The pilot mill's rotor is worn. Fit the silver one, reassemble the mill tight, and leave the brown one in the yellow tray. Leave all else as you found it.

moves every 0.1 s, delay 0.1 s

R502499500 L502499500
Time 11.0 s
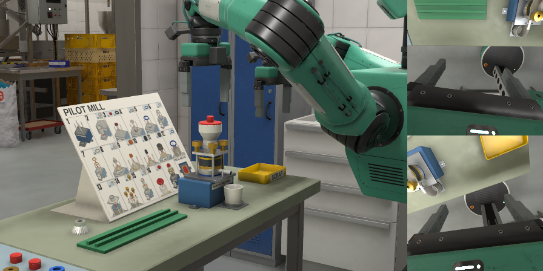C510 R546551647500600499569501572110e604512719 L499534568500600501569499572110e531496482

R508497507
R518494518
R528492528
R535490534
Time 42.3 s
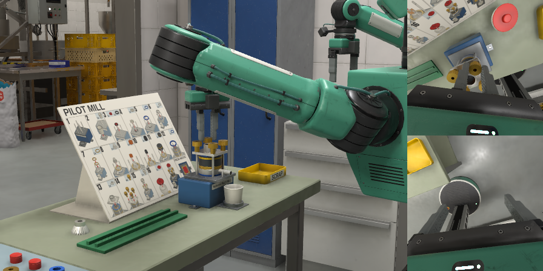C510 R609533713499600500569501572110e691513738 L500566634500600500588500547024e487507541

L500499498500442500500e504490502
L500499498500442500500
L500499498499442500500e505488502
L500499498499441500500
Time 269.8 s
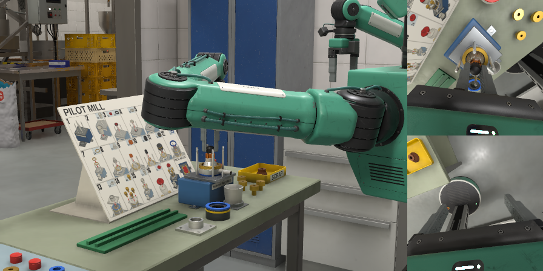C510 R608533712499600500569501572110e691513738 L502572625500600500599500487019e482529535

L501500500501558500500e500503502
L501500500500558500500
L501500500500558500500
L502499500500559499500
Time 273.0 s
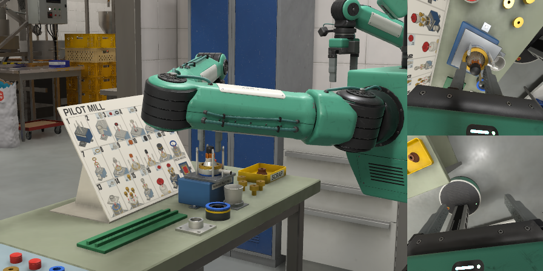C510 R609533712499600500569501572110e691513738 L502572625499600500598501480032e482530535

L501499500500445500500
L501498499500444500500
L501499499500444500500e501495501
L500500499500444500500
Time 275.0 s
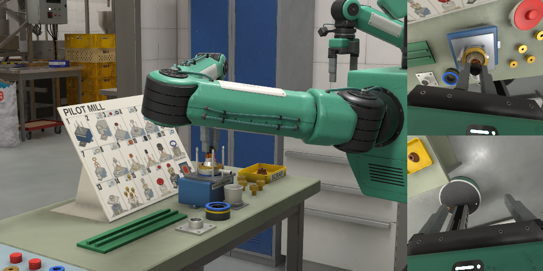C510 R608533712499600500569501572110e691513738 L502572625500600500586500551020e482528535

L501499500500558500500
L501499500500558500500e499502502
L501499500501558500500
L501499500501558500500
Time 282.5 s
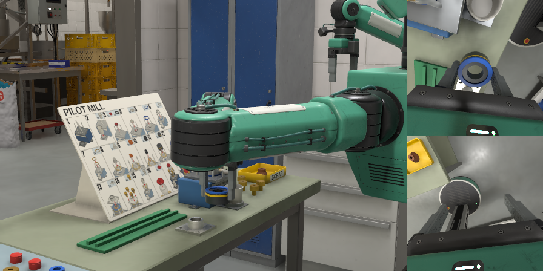C510 R608533712500600500569500572110e691513738 L506592591500600500589500454059e497541498

L499451512500503500500e488486518
L498454520500503500500e484481528
L497459529500503501500
L497467536500504501500
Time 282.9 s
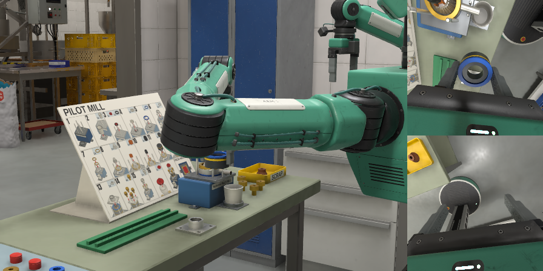C510 R608533712500600500569500572110e691513738 L505571596500600500587500451059e493535506

L496474541500504500500
L495478545500503500500
L496487542500502500500
L497499536501502500500
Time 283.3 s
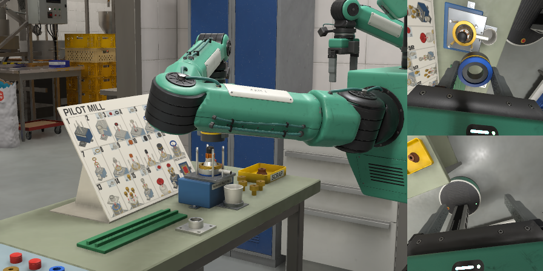C510 R608533712500600500569500572110e691513738 L503559613500600499584500446059e484528526

L499509525
L500514511500501501500e497502510
L500512502e499501502
hold
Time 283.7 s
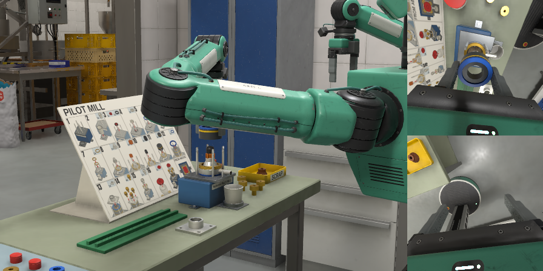C510 R608533713499600500569501572110e691513738 L502562625500600499583500444059e482528537

hold
L501498499
hold
L501501499
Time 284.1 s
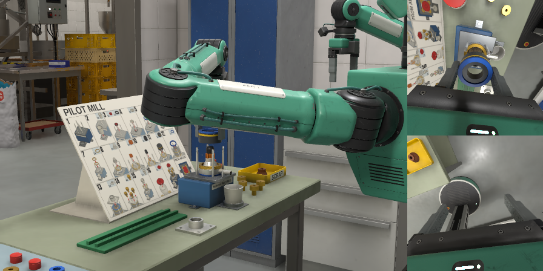C510 R609533712499600500569501572110e691513738 L502564625499600499583500444059e482528537

L501506499
L501509499
L501509499
L501509499
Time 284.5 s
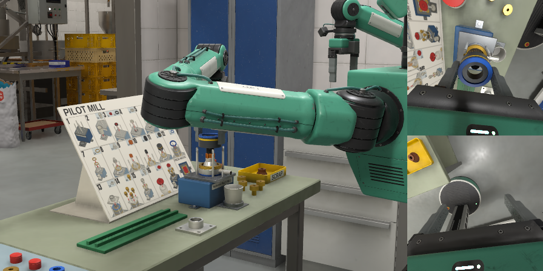C510 R608533712499600500569501572110e691513738 L502568625500600499583500444059e482530536

L501510499
L501507499
hold
hold
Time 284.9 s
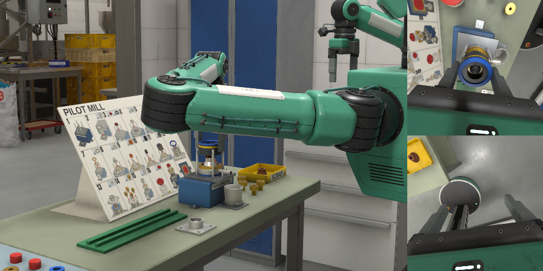C510 R608533712499600500569501572110e691513738 L502571625499600499583500444059e481531536

hold
L501504499
L501511499
L501514499
L501514499
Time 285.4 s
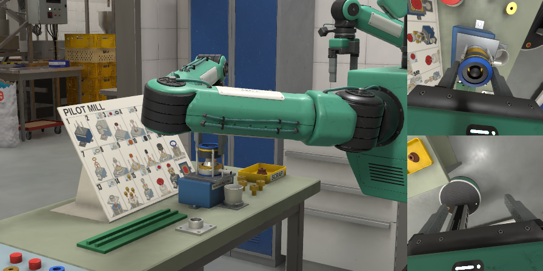C510 R609533712499600500569501572110e691513738 L502574625499600499583500444059e481532535

L502513499
L502511499
L501508499
L501507499
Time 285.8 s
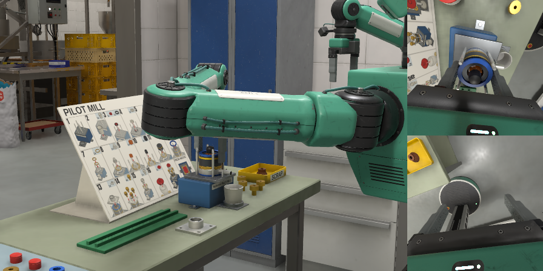C510 R609533712499600500569501572110e691513738 L502579625499600500583501445059e481534535

R500500500500500499500 L501503499
L501500499
L501499499
hold
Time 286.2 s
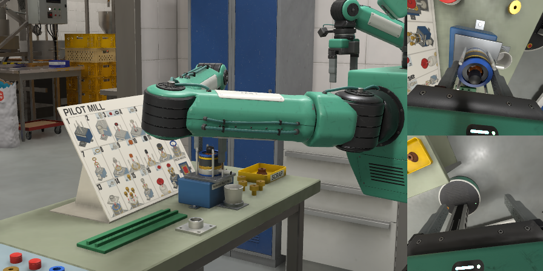C510 R609534713500600500569500572110e691513738 L502579625499600500583500445059e481535535

hold
hold
L501500499500500500515
hold
hold
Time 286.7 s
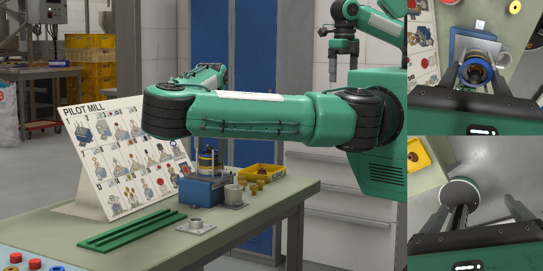C510 R609533712500600500569500572110e691513738 L502579625499600500583500444068e481535535

R500499499
L501497500
L501485500
L500471499e501486503
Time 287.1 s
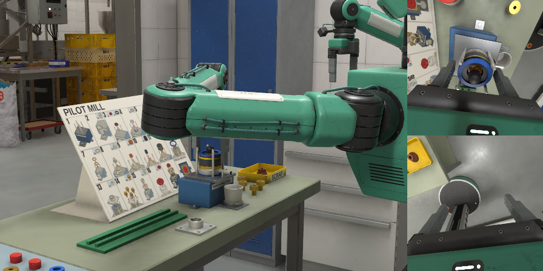C510 R608533712500600500569500572110e691512738 L502578625500600499583500444074e481535535

L500458496
L499454491
L497469475
L494490458
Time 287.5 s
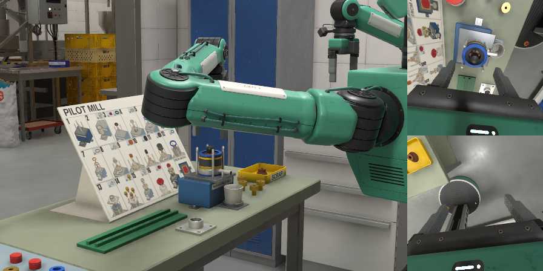C510 R609533713500600500569500572110e691513738 L502561622499600500583500444074e482528535

L493507449
L493517449
R501499499 L493521450
L493521451
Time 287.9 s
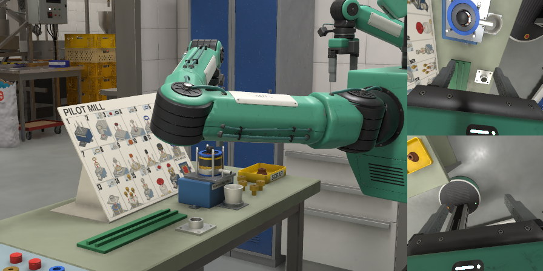C510 R608533712500600500569500572110e691513738 L498565601500600500583500444074e488533514

L494521451500500500500
L494522452
L494527455
L495533461
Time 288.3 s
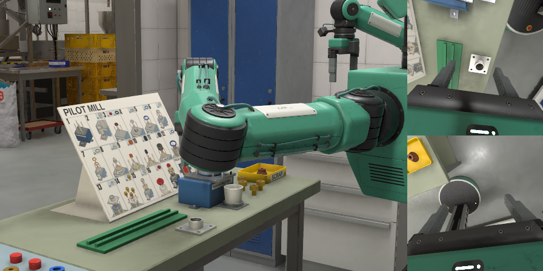C510 R609533712500600500569500572110e691513738 L495575580500600501583500444074e502540492

L497538471
L498539482
Re499499500 L499533491e510504492
L500523496
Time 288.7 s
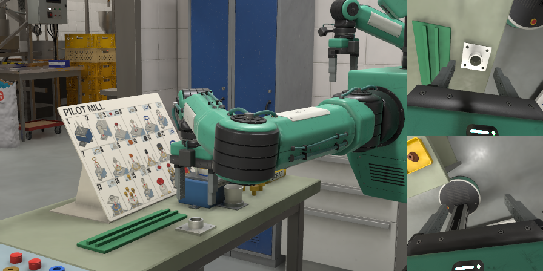C510 R609533712500600500569500572110e691513738 L493592569500600500583500445074e515543479

L501511499
L502504499
hold
hold
